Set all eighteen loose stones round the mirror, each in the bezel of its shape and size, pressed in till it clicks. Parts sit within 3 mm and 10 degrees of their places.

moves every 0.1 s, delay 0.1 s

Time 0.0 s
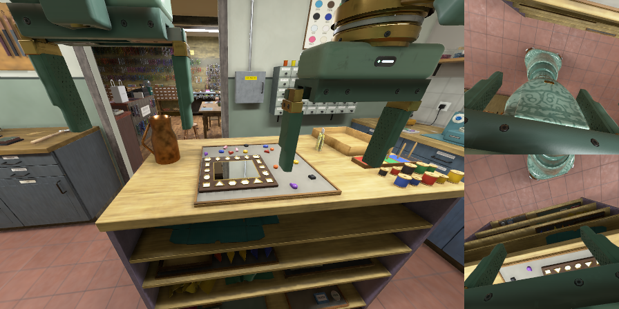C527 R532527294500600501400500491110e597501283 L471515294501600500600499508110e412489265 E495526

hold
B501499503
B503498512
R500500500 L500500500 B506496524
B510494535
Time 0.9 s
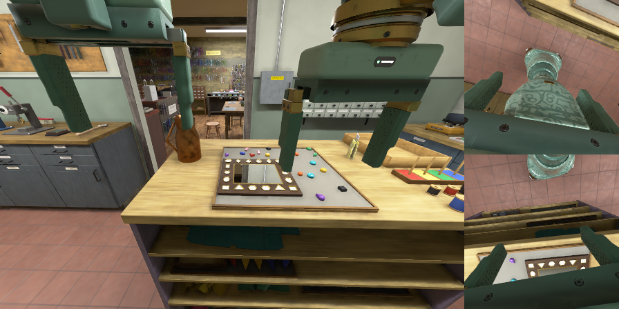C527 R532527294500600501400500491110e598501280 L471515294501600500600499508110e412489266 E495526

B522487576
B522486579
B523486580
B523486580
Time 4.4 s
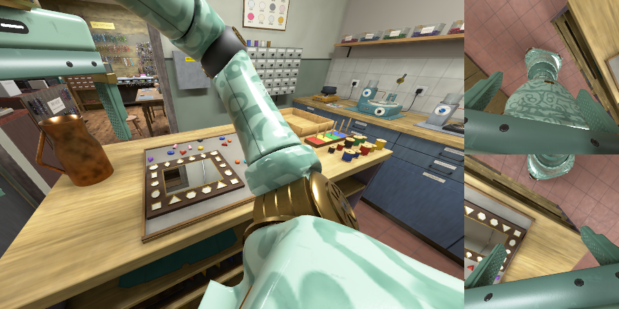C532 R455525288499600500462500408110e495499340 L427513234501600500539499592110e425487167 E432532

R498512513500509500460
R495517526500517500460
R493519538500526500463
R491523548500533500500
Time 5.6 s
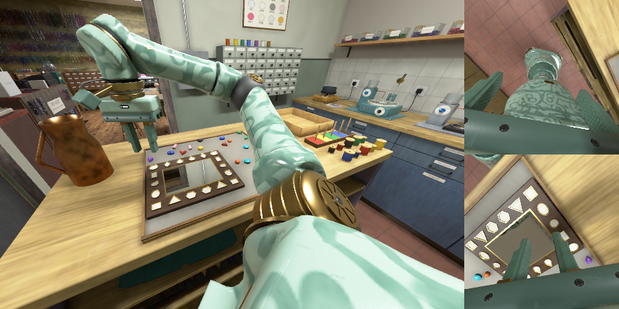C532 R444552339500600500400500508034e510521357 L427513233501600500539499592110e425487167 E432532

R488528559501541501500
R488527559501541501500
R488526558502541500500
R488524558502541500500
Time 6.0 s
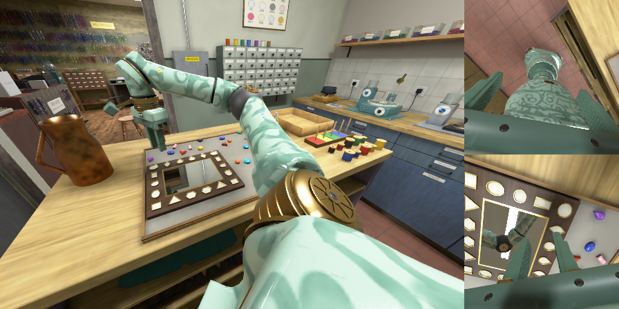C532 R440564364500600499422500563034e509528358 L427513234501600500539499592110e425487167 E432532

R487522557501540501500
R489521552501536501500
R491519543501530501500
R493517530502521500500
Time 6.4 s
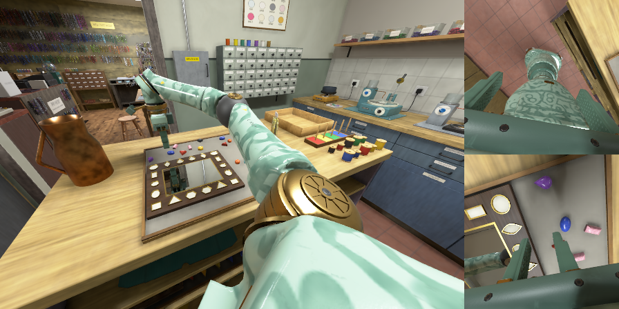C532 R435574387500600499468501595034e499532356 L427513234501600500539499592110e425487167 E432532

R495515517502512500500
R497512508501506501500
R498510504
R499505502500501501500
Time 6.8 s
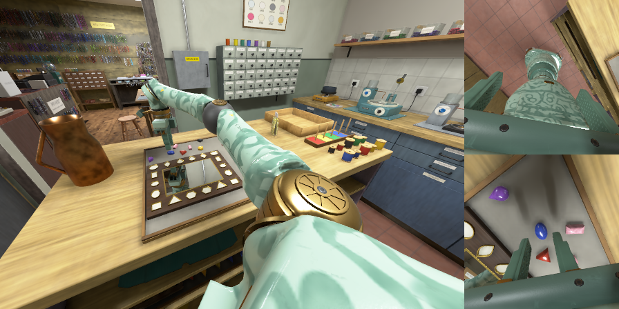C532 R433580396500600500489500599034e491535354 L427513234501600500539499592110e425487167 E432532

R500502500
R500499499501500500500
hold
hold
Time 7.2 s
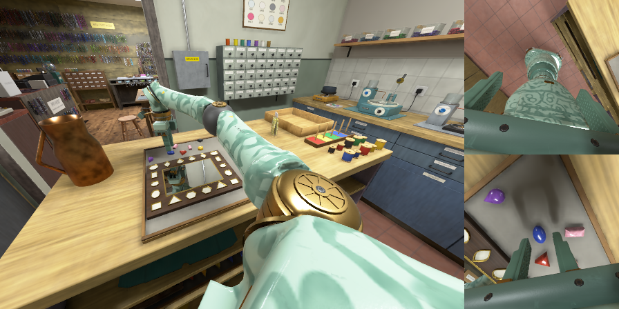C532 R433582397500600500490500600034e491536354 L427513234501600500539499592110e425487167 E432532

hold
hold
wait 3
R500506498500497500500
R500513496499494501500
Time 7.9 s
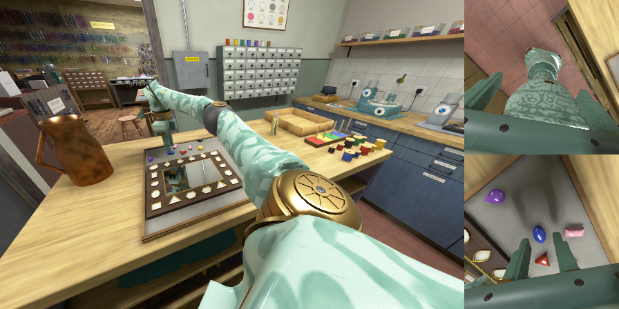C532 R433582397500600501490499599034e491536354 L427513234501600500539499592110e425487167 E432532

R500514497499495501500
R501510499
hold
R500501500
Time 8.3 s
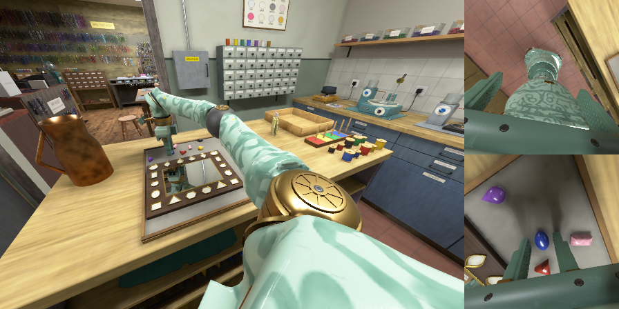C532 R433587396499600500484500599034e493539355 L427513234501600500539499592110e425487167 E432532

R500500500
hold
R501499500500500500467
hold
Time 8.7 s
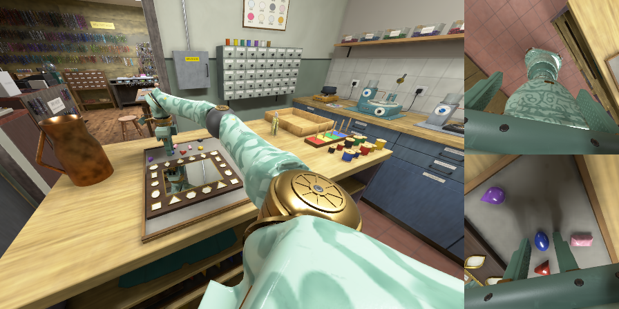C532 R433587396499600500484500599034e493539355 L427513234501600500539499592110e425487167 E432532

hold
R500500499
hold
R501497499
R502493499500501500500
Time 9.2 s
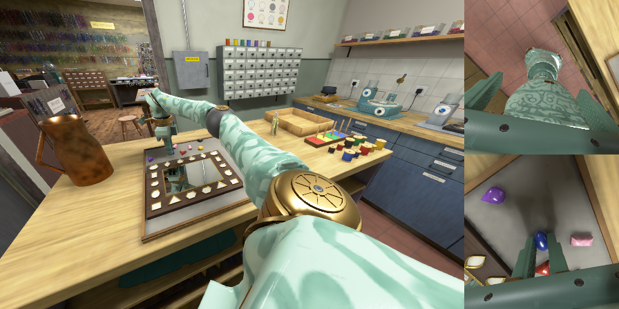C532 R433587396499600500484500599018e493539355 L427513234501600500539499592110e425487167 E432532

R505481497500503500500
R511472493500506500500
R522477487500512500500
R533489481500519500500
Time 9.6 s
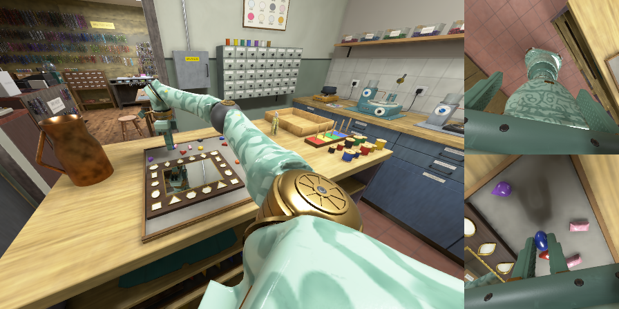C532 R436579394499600500491500600018e496536356 L427513234501600500539499592110e425487167 E432532

R543496475500524500500
R550498470499528500500
R552499468499530499500
R552500468498530499500
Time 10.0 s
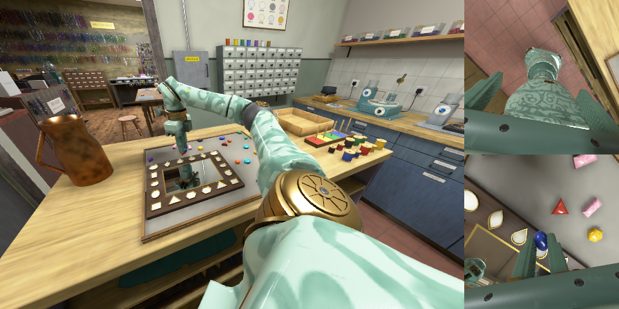C532 R454578383498600501527499596018e519538361 L427513234501600500539499592110e425487167 E432532

R553500468499530499500
R553499468499530500500
R553499468499530500500
R552499469499530499500
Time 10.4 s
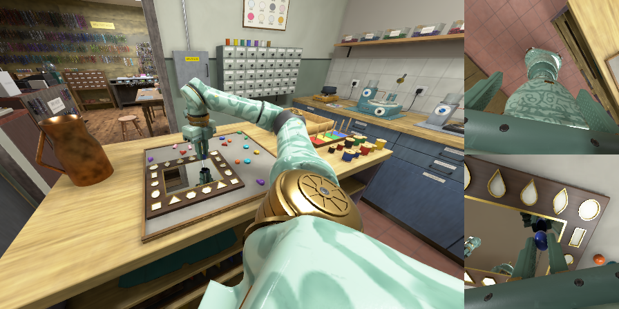C532 R476578370498600501565500576018e542542359 L427513234501600500539499592110e425487167 E432532

R546500472499527499500
R539500476498523499500
R527500484498516499500
R516501491499509499500
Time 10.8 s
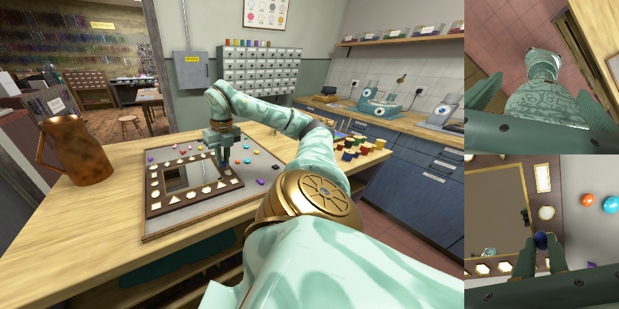C532 R493578359499600500587501548018e560547352 L427513234501600500539499592110e425487167 E432532

R507504495500504499500
R503507497500502500500
R502505499
R501502500
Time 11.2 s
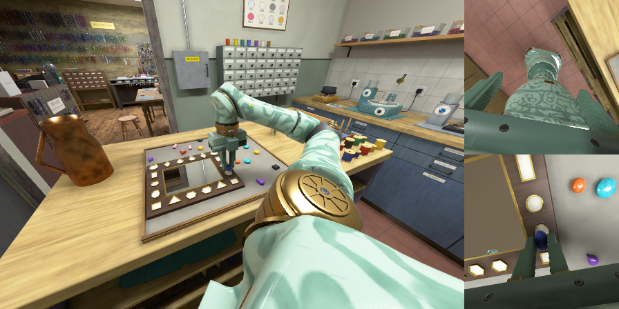C532 R496580357499600500590500543018e564548350 L427513234501600500539499592110e425487167 E432532

hold
hold
R500505500500501500500
R500509500
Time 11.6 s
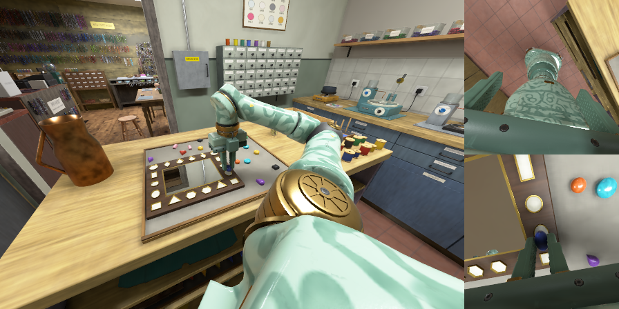C532 R496580357499600500590501543018e565549349 L427513234501600500539499592110e425487167 E432532

R500509500
R500506500
hold
hold
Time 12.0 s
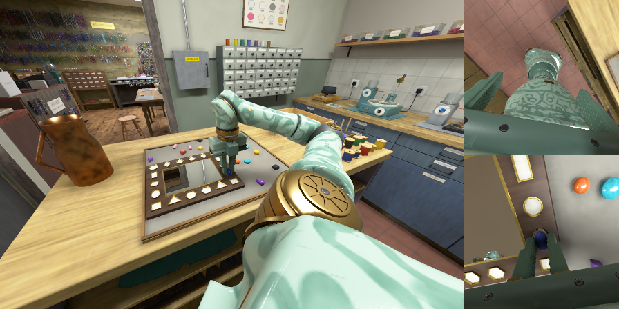C532 R496584357499600500591501542018e565549349 L427513234501600500539499592110e425487167 E432532

hold
R500500500500500500512
hold
hold
hold
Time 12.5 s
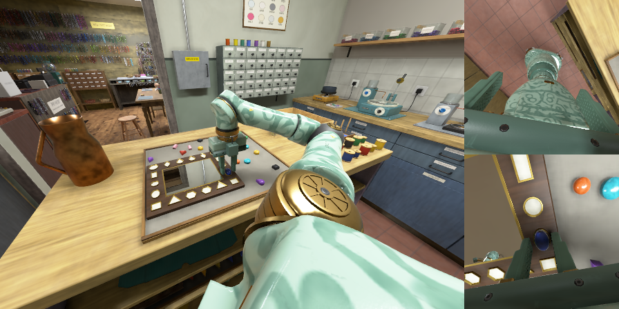C532 R496584358499600500591501542030e565549349 L427513234501600500539499592110e425487167 E432532

R500498499
R500497499
R500495500
R500492500
R501492500
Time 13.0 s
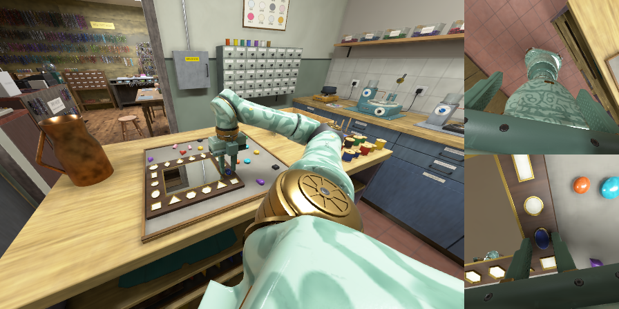C532 R496583357499600500591501542030e565549349 L427513234501600500539499592110e425487167 E432532

hold
hold
R500500499
hold
R500499500500500500470
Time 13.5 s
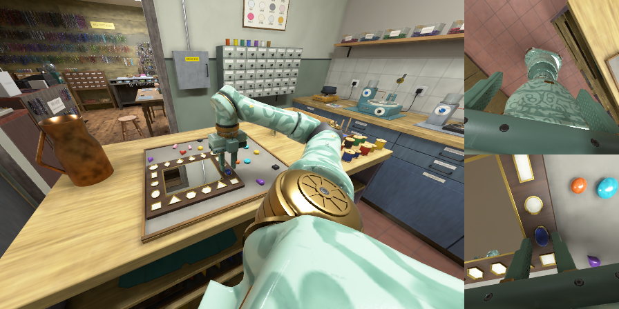C532 R496581357499600500591501542030e565548349 L427513234501600500539499592110e425487167 E432532

hold
hold
R500500499
R500501499
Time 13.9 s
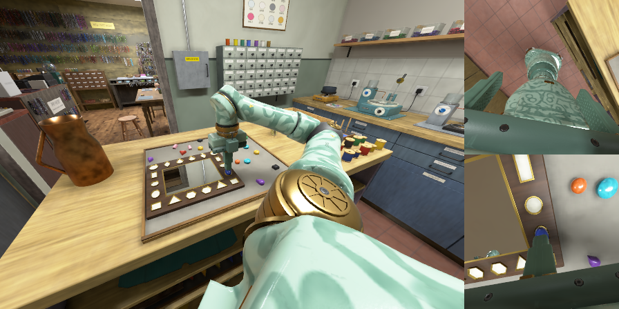C532 R496581358499600500591501542000e565548349 L427513234501600500539499592110e425487167 E432532

R501502500
R501506500
R501512500
R500513499
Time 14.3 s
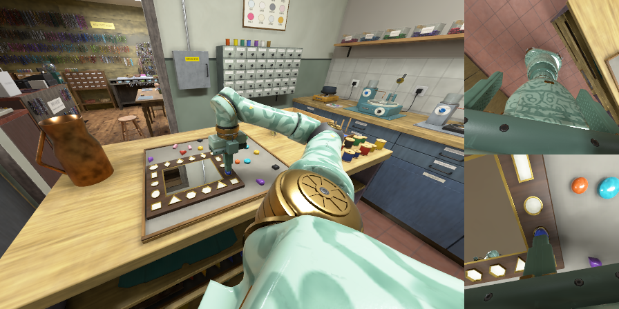C532 R496582358499600500591501542000e565549349 L427513234501600500539499592110e425487167 E432532

R500514500
R500511500
R500505500
R500503500
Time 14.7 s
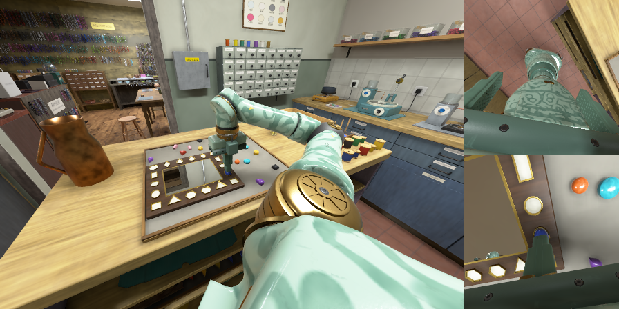C532 R496582358499600501591501542000e565549350 L426513234501600500539499592110e425487168 E432532

R500502500
hold
hold
R503495503500499500540
R507489508500497500500e502500499
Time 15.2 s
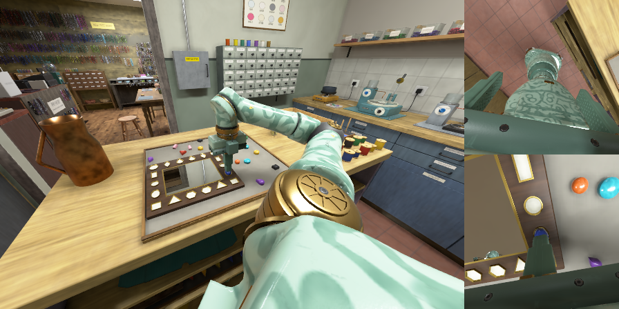C532 R496582358499600500591500543000e565548349 L427512234501600500539499592110e425487168 E432532

R514488516500494500500e505500496
R520491522500490500500e511496492
R525495529500487500500e515490489
R528498533500486500500e516489488
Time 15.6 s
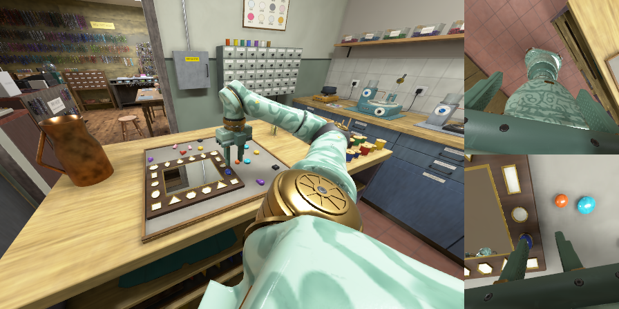C532 R503578365499600500585501552040e568548347 L426513234501600500539499592110e425487167 E432532

R527499532501487500500e513493490
R523500527501489500500e510496492
R516505518501492500500e506499495
R510509510500495500500
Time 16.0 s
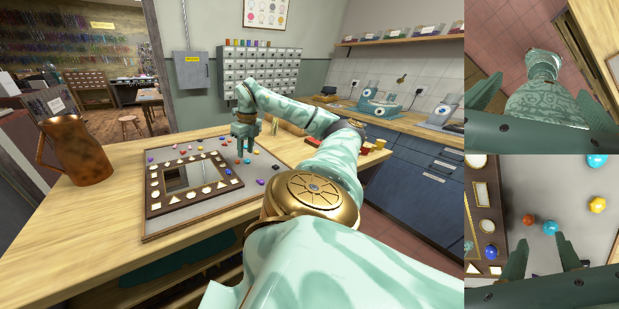C532 R513578377499600500575501566040e573544343 L427512234501600500539499592110e425486167 E432532

R504510505
R502510502
R501506501
hold
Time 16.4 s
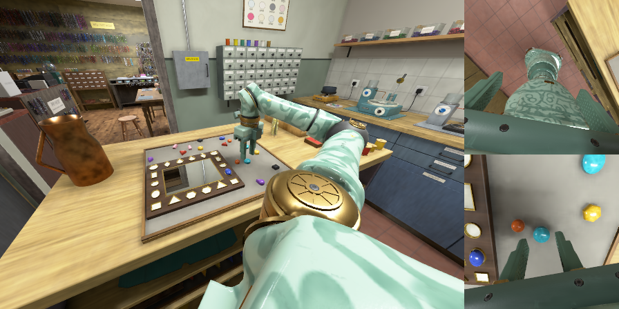C532 R515582379499600500573501569040e574545342 L427513234501600500539499592110e425487167 E432532

hold
hold
R500507499501499500500
R500513499
R500513499
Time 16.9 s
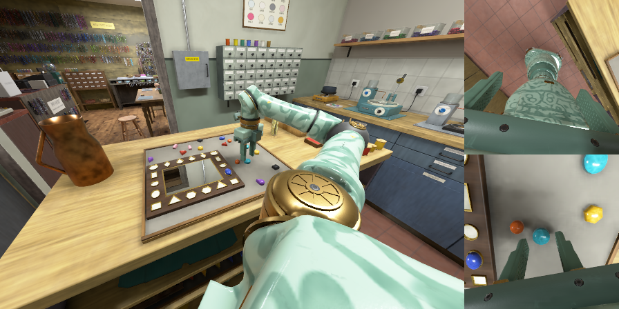C532 R515585379499600501572500569040e575546342 L427513234501600500539499592110e425487167 E432532

R500509499
R500505499
hold
hold
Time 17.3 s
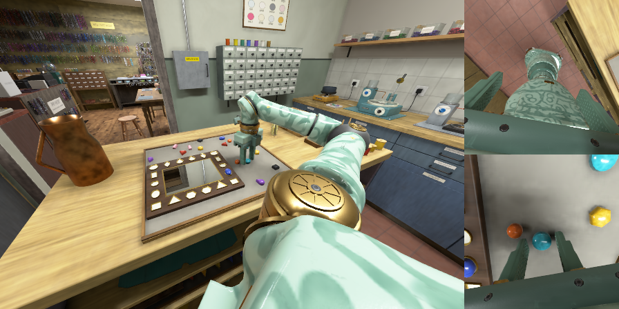C532 R515588379499600501572500569040e575547341 L427513234501600500539499592110e425487167 E432532

hold
R500499500500500500460
hold
R500500500
hold
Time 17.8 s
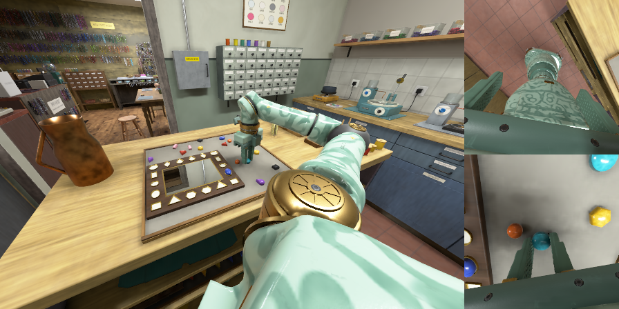C532 R515588379499600501572500569025e575547341 L427513234501600500539499592110e425487167 E432532

R500499500
R500497500
R499492500
R500487500
R497483500
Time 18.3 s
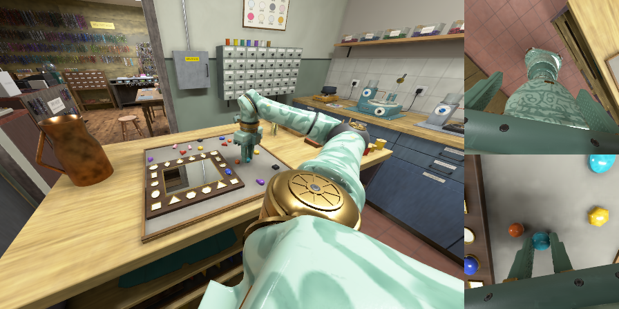C532 R515585379499600501572500569025e575546342 L427513234501600500539499592110e425487167 E432532

R493481502
R483484506e483498514
R470489509500499500500
R458494513
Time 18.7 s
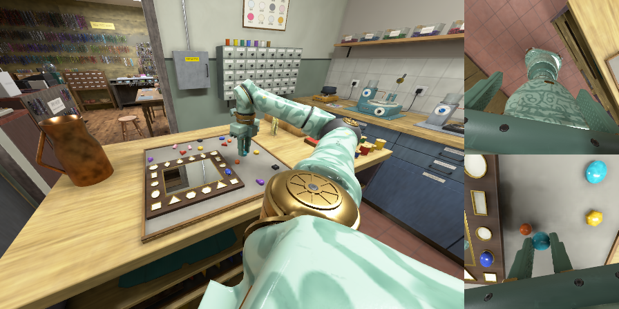C532 R510579381499600501572500569025e571544345 L427513234501600500539499592110e425487168 E432532

R450498516500499500500
R449499516500499500500
R454500515
R465500511501499501500
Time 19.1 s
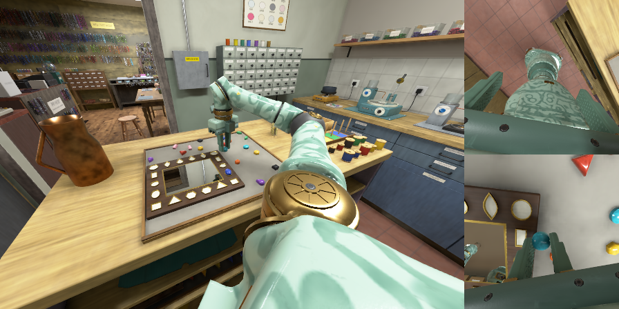C532 R490578387500600500571500570025e554543355 L427513234501600500539499592110e425487167 E432532

R478500507
R489501504
R495506502
R498507500
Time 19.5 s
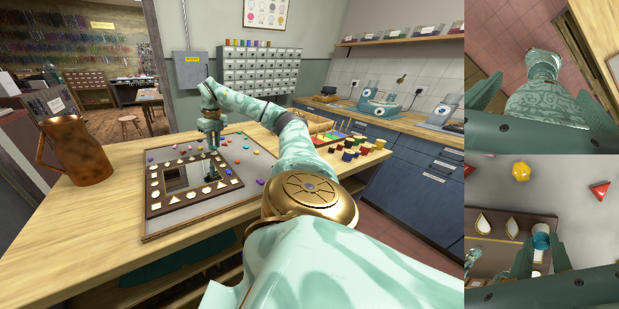C532 R481579390499600500571500571025e544544359 L427513234501600500539499592110e425487167 E432532

hold
hold
hold
R500505501
R500510501
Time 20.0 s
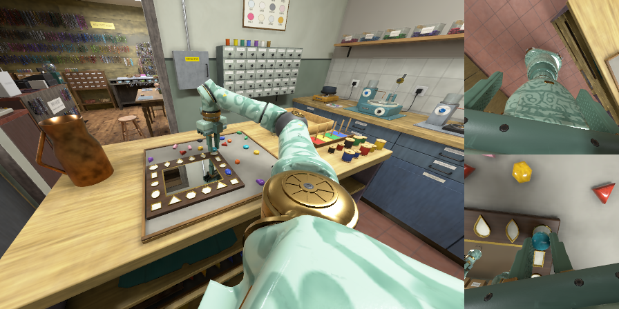C532 R481580390499600501571500571025e544544359 L427513234501600500539499592110e425487167 E432532

R500510501
R501506500
hold
hold
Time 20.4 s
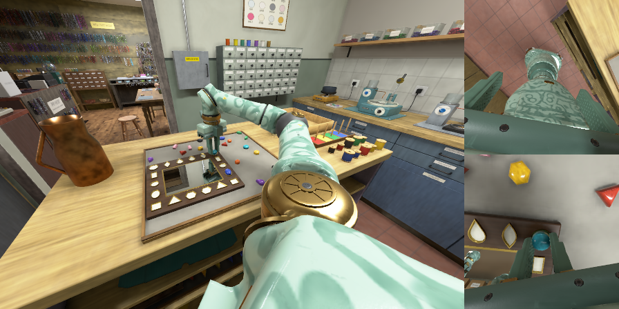C532 R481584391499600500571500571025e544544359 L427513234501600500539499592110e425487167 E432532

hold
R500500500500500500512
hold
hold
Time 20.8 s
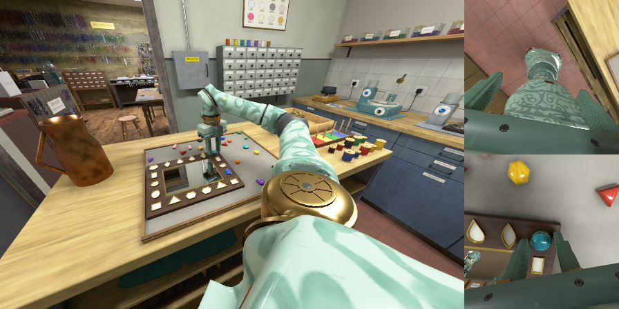C532 R481584391499600501571500571037e544544359 L427513234501600500539499592110e425487167 E432532

hold
R500499499
R500497499
R500494500
R500491500
R501491499
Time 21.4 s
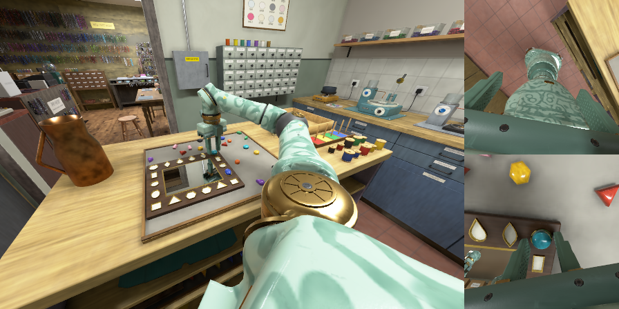C532 R481583391499600500571500571037e544544359 L427513234501600500539499592110e425487167 E432532

hold
R500498500
hold
hold
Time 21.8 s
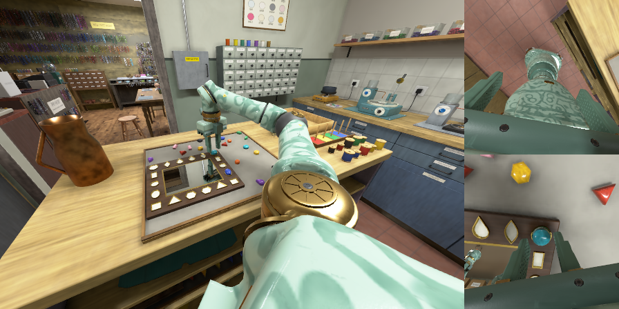C532 R481581391499600501571500571037e544544359 L427513234501600500539499592110e425487167 E432532

R500499500500500500464
hold
hold
R501500499
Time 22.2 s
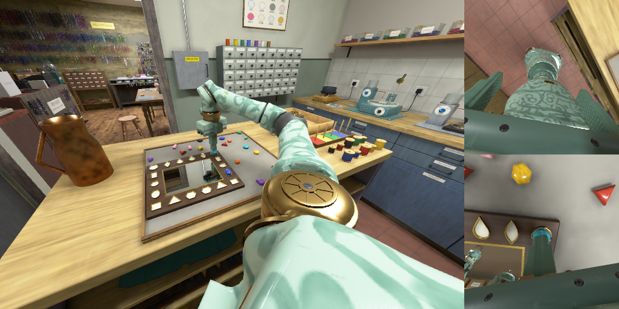C532 R481581391499600500571500571000e543544359 L427513234501600500539499592110e425487167 E432532

hold
R500501500
R499506500
R499513500
R500514500
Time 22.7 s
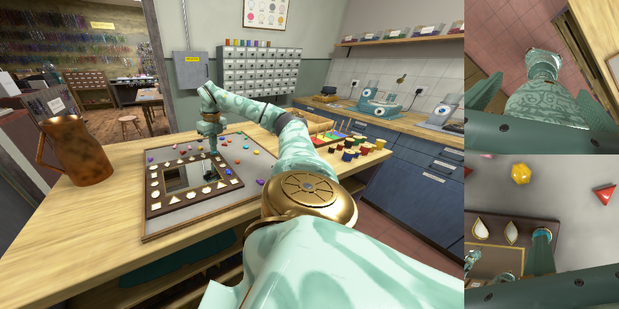C532 R481582391499600501571500571000e543544359 L427513234501600500539499592110e425487167 E432532

R501514500
R501511500
R501505500
R500502500
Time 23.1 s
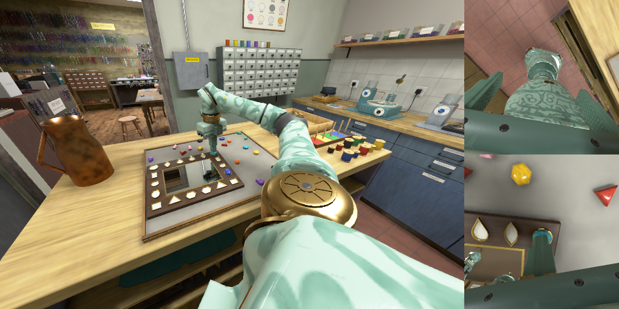C532 R480582392498600501571500571000e544544359 L426513234501600501539499592110e425487168 E432532

hold
hold
hold
hold
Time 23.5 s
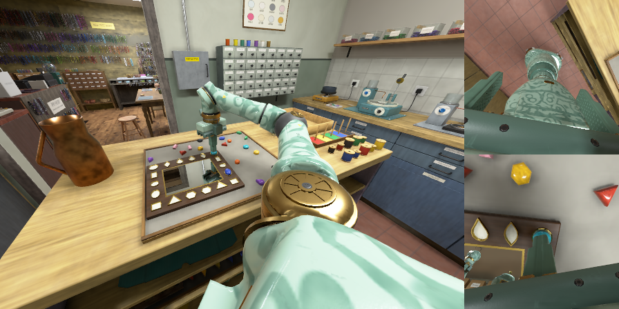C532 R480582391499600501571500571000e543544359 L427513234501600500539499592110e425487168 E432532

R503495505500503500539
R506489513500508500500
R511488527500516500500
R515492538500522500500
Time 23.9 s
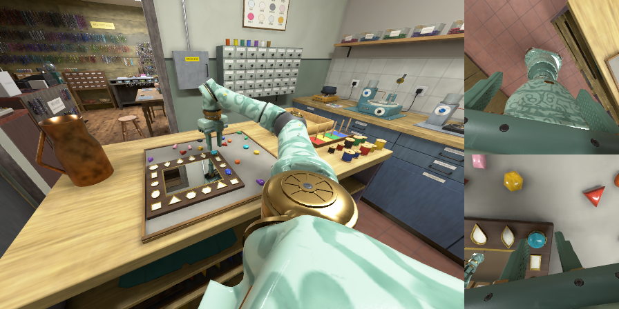C532 R482579395499600501576500565039e543544359 L427513234501600500539499592110e425487167 E432532

R517496543500525500500
R516499541500525500500
R512504531501519499500
R508508519501512499500
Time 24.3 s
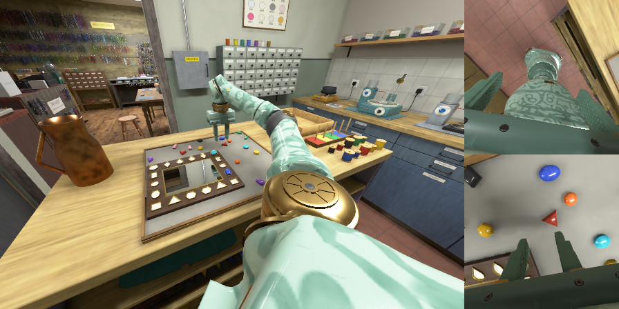C532 R489578412499600500594501535039e537544360 L427513234501600500539499592110e425487167 E432532

R504510509501506500500
R502509504
hold
hold
